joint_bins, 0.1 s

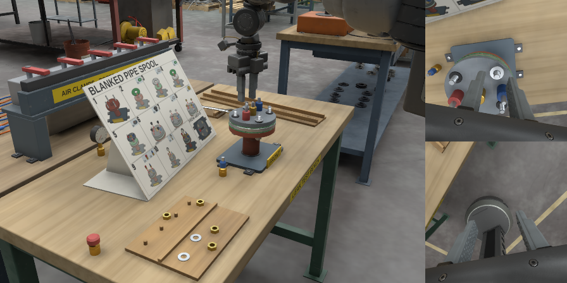R joints 130 48 -121 127 -75 21 0, 426 -329 318, 0 0 -100, -27 -96 0, 57. L joints 96 -1 -115 55 -73 19 -30, 634 83 168, 0 0 -100, 6 -100 0, 32. Torso joints 814. Base. Camera -201 807 541, 73 -53 -42, -59 -81 0

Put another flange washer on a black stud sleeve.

128 128 128 128 128 129 128 133 134 138 124 146 133 128 137 73 127 128 128 128
